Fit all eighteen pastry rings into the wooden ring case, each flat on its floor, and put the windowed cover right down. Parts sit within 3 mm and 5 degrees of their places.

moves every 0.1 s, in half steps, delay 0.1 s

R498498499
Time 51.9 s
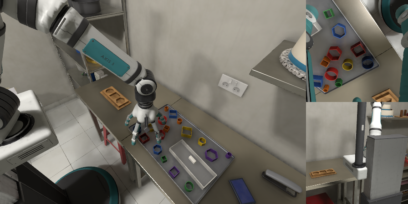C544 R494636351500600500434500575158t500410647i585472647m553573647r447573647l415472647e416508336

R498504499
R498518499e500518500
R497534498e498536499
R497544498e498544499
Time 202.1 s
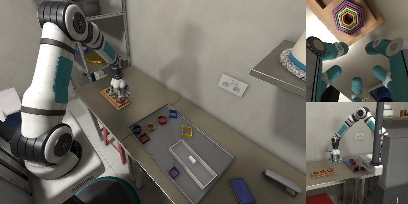C544 R450667436500600500568500427052t500466647i532489647m520528647r480528647l468489646e435531366

R567498408
R564498408500502500500
R564498408
R564498408
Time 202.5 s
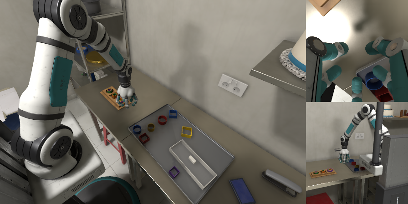C544 R465667416499600501567501426052t500466647i532489647m520528647r480528647l468489646e441525356

R564498408
R566498409
R566498409498502499500
R564498408
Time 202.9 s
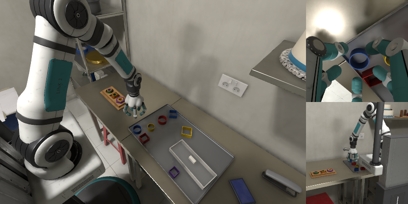C544 R479667397499600501567501425052t500466647i532489647m520528647r480528647l468489646e447521346

R564498408
R566498409
R566500409
R564498408498502499500
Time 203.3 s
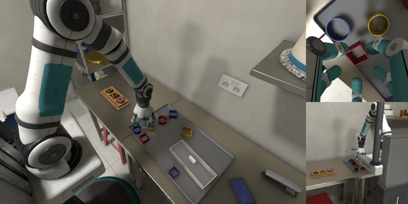C544 R493667377499600501566501425052t500466647i532489647m520528647r480528647l468489646e453519337

R564498408
R565498407
R567500408
R566500409498502499500
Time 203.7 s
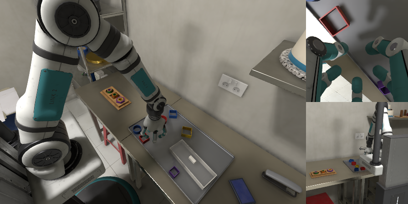C544 R507667358499600501566501425052t500466647i532489647m520528647r480528647l468489646e459519329

R566498409
R566498409
R566504409
R565514411498502499500
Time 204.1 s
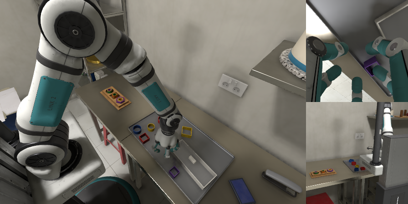C544 R521667338499600500565501424052t500466647i532489647m520528647r480528647l468489646e466521321

R557532421
R545556436
R530566460
R514558481
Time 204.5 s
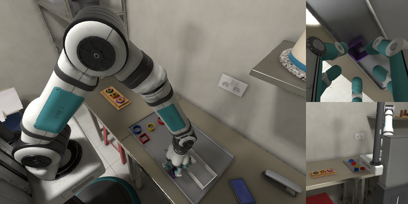C544 R531678325499600500564501424052t500466647i532489647m520528647r480528647l468489646e478529316

R504536495
R498514499
hold
hold
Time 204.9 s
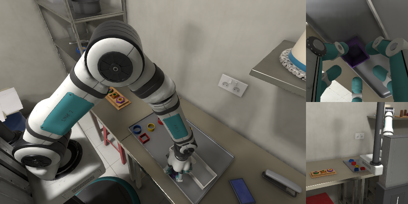C544 R532683324500600500565500424052t500466647i532489647m520528647r480528647l468489646e481532316

R497498500
hold
hold
R496500502
hold
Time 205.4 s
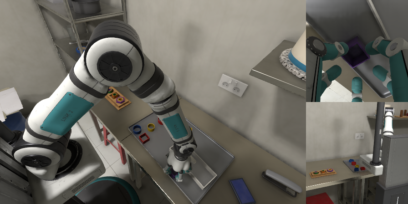C544 R532683324500600500564500424052t500466647i532489647m520528647r480528647l468489646e481532316

hold
hold
R498510499
R496522499
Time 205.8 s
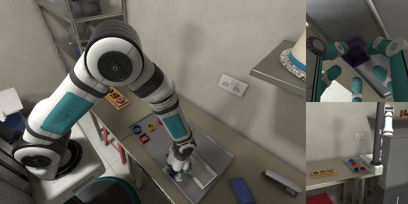C544 R531683324500600500564500424052t500466647i532489647m520528647r480528647l468489646e482532317

R496528499
R498526499
R498516499
R498504499501502498500
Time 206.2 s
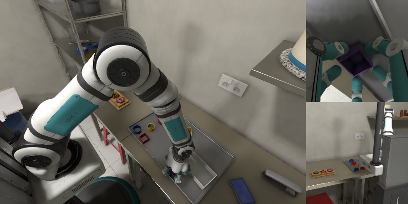C544 R531689324499600500564500424052t500466647i532489647m520528647r480528647l468489646e485536317

R498498499
hold
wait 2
Rt500504500i496502500m497497500r502497500l502501501
Rt500506500i494502500m497495500r503496500l504502501
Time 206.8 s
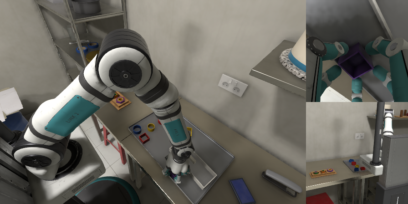C544 R531689324500600500564500423052t500466647i532489647m520528647r480528647l468489646e485536317

Rt500506500m497495500r503495500l504502500
Rt500501499i498501499m499498499r501499499l502501499
Rt500504498i494502497m496495497r504495497l506502497
Rt500506498i492503497m495493497r505493497l508502497
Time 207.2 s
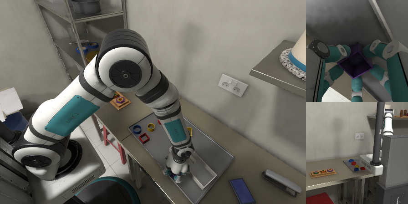C544 R531689324500600500564500423043t500471647i527491646m517524647r483524647l472491646e485536317

R498488499t500506498r504494498
R498470499t500506498i494501498m498495498r502495499l506502498
R495446504r500495499
R488422513500498500500
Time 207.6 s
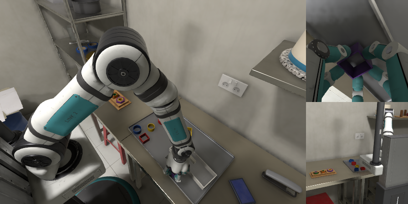C544 R531685324500600500564500423039t500472647i525492646m515522646r485523646l474491646e481532317

R476416532m500495498
R460426553
R447448570
R439474581
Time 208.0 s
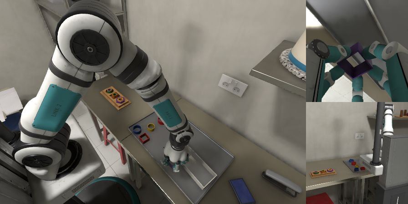C544 R525669333501600500565500424039t500472647i525492646m515523646r485523646l473491646e467522320

R435492586502498501500
R434498588m500494499r499495499
R434498588502498501500
R434498588
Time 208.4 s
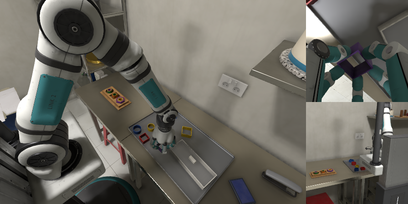C544 R511667352500600500565500424039t500472647i525492646m515522646r485523646l473491646e460519328

R435498586502498501500
R435500586
R435500586502498501500m501494498r498494498l507502497
R434500588
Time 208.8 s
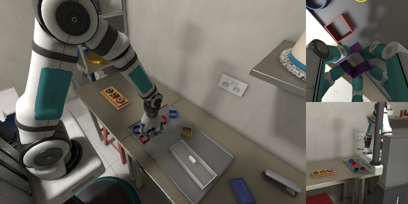C544 R497667371500600500566499425039t500472647i525492646m515522646r485523646l473491646e453519336

R435500589
R437498587502498501500
R435498586
R435498586
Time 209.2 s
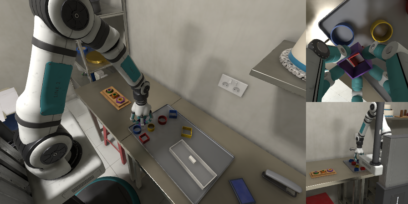C544 R483667391500600499567499426039t500472647i525492646m516522646r484522646l474491646e448521345

R437500587502498501500
R437500587
R437500587
R435498586
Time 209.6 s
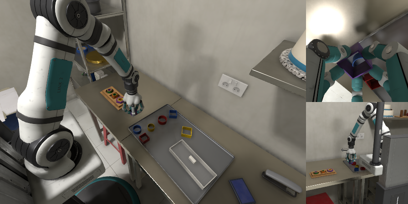C544 R469667410500600499568499427039t500472647i525492646m516522646r484522646l474491646e442525354

R435498586502498501500
R435498586i493501497m501495499r498495499l507501497
R437498587502498501500
R437498587
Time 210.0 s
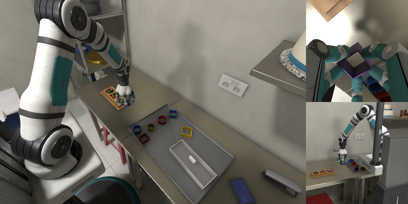C544 R455667430500600499569499427039t500472647i525492646m516522646r484522646l474491646e436530364

R435498586
R435496586502498501500
R436500585
R436506585
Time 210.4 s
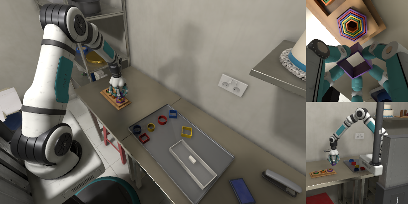C544 R441667449500600499569500428039t500472647i525492646m516522646r484522646l474491646e430539374

R441522578
R451544566503498500500
R466556542
R483550520
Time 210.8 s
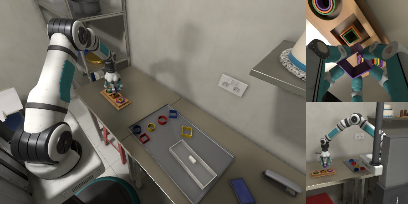C544 R429674465500600500570499429039t500472647i525492646m516522646r484522646l474491646e425552384

R496532505502500501500
R498514499
R500502497
Ri493500497r499496499l507502497
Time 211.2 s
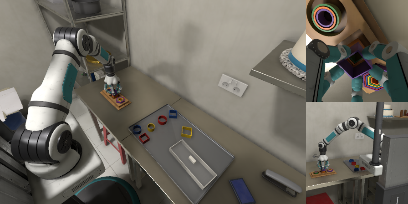C544 R428681467500600500570500429039t500472647i525492646m516522646r484522646l474491646e425556386

hold
hold
hold
R502496494
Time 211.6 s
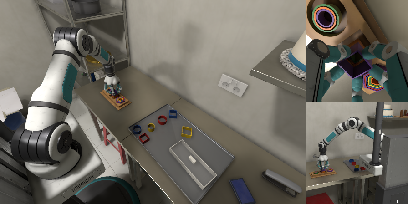C544 R428681467500600500570500429039t500472647i525492646m516522646r484522646l474491646e425555386

hold
hold
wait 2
R501498498
R501500498500502500500
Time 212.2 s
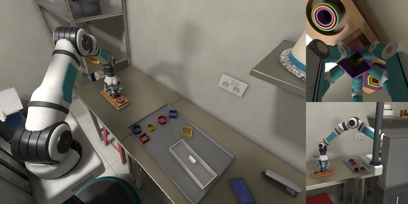C544 R428681467500600500570500429039t500472647i525492646m516522646r484522646l474491646e425555385

hold
R500502497
R500506497
R500508497
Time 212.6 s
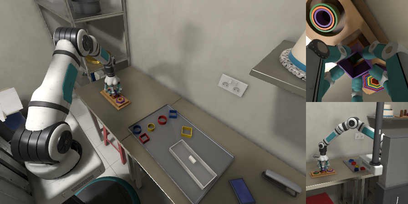C544 R428682467500600500569500428039t500472647i525492646m516522646r484522646l474491646e425556386

R500508497
R500508497
R500508497
R498508499
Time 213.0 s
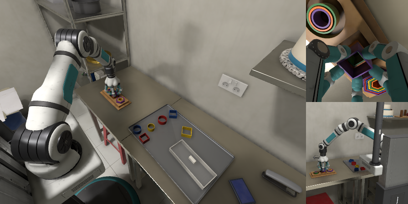C544 R428684467500600500569500428039t500472647i525492646m516522646r484522646l474491646e425557387

R498508499
R500508497
R501506498
R501508498
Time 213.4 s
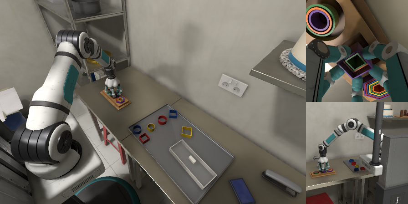C544 R428686467500600500569500428039t500472647i525492646m516522646r484522646l474491646e425559387

R500508497
R499508494l508501497
R500504497
hold
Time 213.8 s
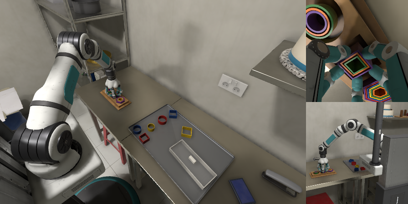C544 R428688467500600500569500428039t500472647i525492646m516522646r484522646l474491646e425560388

R500498497
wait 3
Rt500503499i497500499m501498500r499498500l504501499
Rt500499500i499500500m500499500r500499500l501500500
Ri501500500m500501500r500501500l499500500
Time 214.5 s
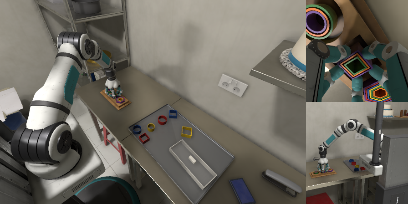C544 R428688467500600500569500428040t500471647i525492646m516523646r484523646l473491646e425560388

Rm501501500r499501500
Rt500499500i501500500l499500500
Ri501499500m502501500r498501500l499499500
Rt500495500i505498500m503504500r497504500l495498500
Rt500493500i509497500m505506500r495506500l492497500
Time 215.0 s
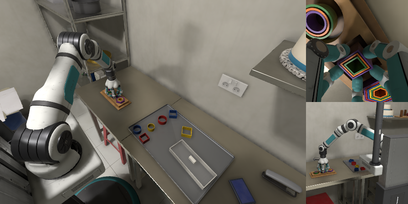C544 R428689467500600500569500428044t500469647i527491646m517524646r483524646l472490646e425560388

Rm505506500l494498500
Rt500495500m505506500r496505500l496499500
Rt500496500m504505500r498502500
hold
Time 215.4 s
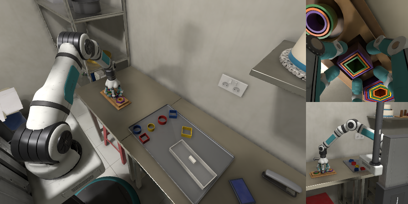C544 R428688467500600500569500428058t500463646i535489646m522530646r478530646l465488646e425560388

Ri502500501m502503501
hold
R500488497t500503499i497501499m498498499r502497499l504502499
R501472496t500508498i490503497m494491497r506492497l510504497
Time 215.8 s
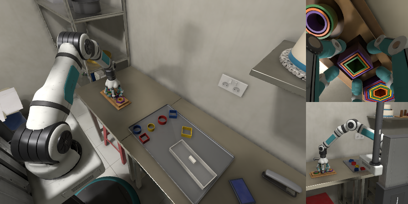C544 R428688467500600500569500428061t500461646i535489646m523532646r478530646l465488646e425560388

R504446491t500512496i484505494m490486495r509487495l515505495
R510422483500502500500t500498501i504499501m501501501r498503501l496499501
R522416467i509497503r495507503l491497503
R538428443500502500500
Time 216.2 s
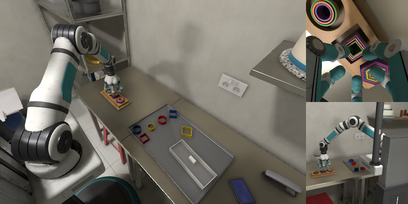C544 R431674463500600500569500428052t500465646i531490645m520527645r481527645l469490645e426549382

R551450423500502500500
R556474412500504500500
R559490409
R560496407498502499500
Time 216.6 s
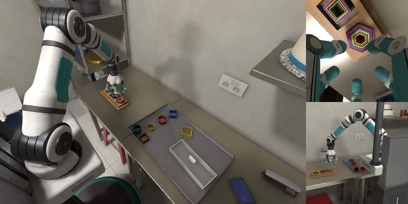C544 R442667446500600501567501426059t500462647i535489647m522530646r478530646l464489647e431535370

R560498407498502499500
R560498407498504499500
R560498407
R560498407500502500500
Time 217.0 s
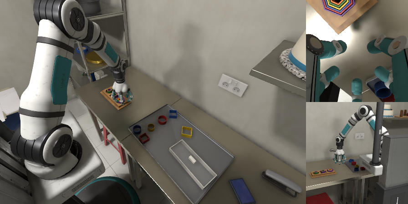C544 R455667426500600501566500425059t500462647i535489647m522530646r478530646l464489647e437528361

R560498407500504500500
R560498407
R560498407498502499500
R560498407498502499500
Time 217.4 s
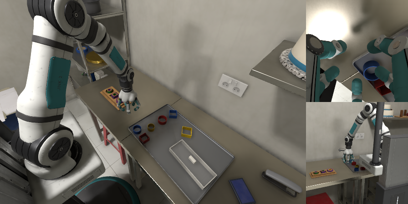C544 R468667406500600501564501423059t500462647i535489647m522530646r478530646l464489647e442522351

R560498407498504499500
R560500407
R561504409498502499500
R560514410498502499500
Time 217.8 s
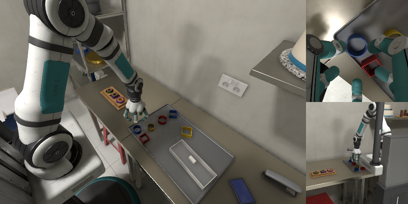C544 R481667387500600500563501422059t500462647i535489647m522530646r478530646l464489647e448519342

R552534421498504499500
R540558437
R526564459
R511556478
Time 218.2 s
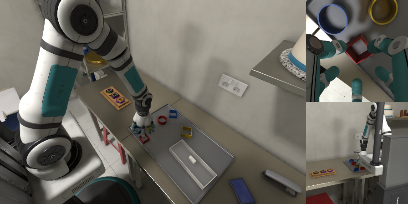C544 R490678373500600500561500421059t500462647i535489647m522530646r478530646l464489647e458524342

R503534492
R500514497
hold
hold
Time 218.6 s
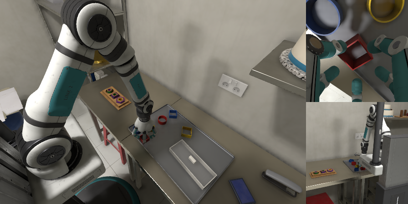C544 R491683373500600500561500421059t500462647i535489647m522530646r478530646l464489647e461527345

hold
R500510497
R500522497
R500528497
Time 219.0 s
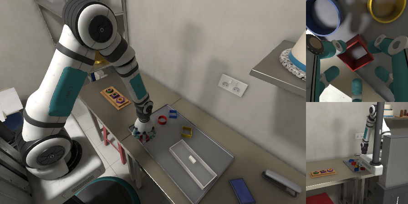C544 R491685373500600500561500421059t500462647i535489647m522530646r478530646l464489647e463528346

R500526497
R500516497
R500504497
hold
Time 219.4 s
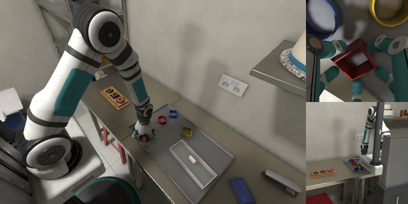C544 R491689373500600500561500421059t500462647i535489647m522530646r478530646l464489647e465531348

hold
Rt500502500i498500500m500499500r501499500l502500500
Rt500505500i495501500m498497500r503496500l505501500
hold
Rt500505500i495502500m498497500r503496500l505502500
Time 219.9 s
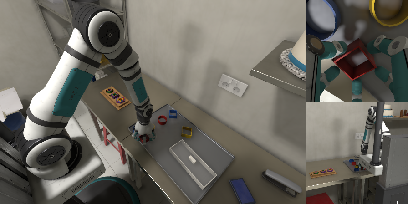C544 R491689372500600500561500421054t500465647i533489647m521529646r480528646l467489647e465531348

Rm497497500r502497500
Rt500501500i499501500m499500500r500499500l501500500
Rt500504498i495502498m497496498r503495498l505502498
Rt500506498i493502497m497494498r505493497l507502497
R500496497m497494498
